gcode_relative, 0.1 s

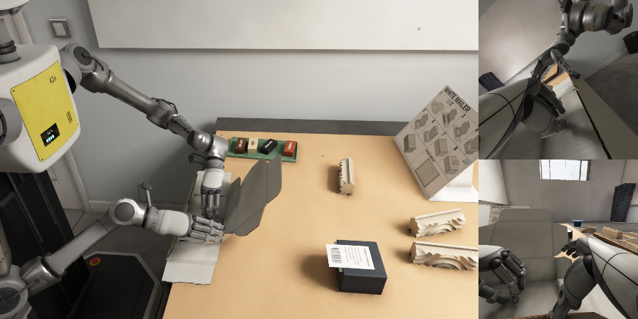R 542 -101 67, 42 49 -76, 89 -38 25, 104, tips 6 -34 120, 25 129 124, 7 130 124, -11 130 120. L 543 5 23, 0 -37 -93, -8 92 -37, 10, tips 16 -38 134, 25 -64 136, 6 -64 135, -12 -65 131. Base. Camera 736 -812 805, -9 82 -56, 100 9 -2

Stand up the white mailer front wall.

T1 G91 G1 X-1.1 Y2.7 Z-1.1 A0.3 B0.8 C2.1 S103.7
T1 M100 (thumb) -0.2 -1.6 0.1
T2 G91 G1 X0.0 Y0.0 Z0.0 A0.0 B0.0 C0.0 S27.8
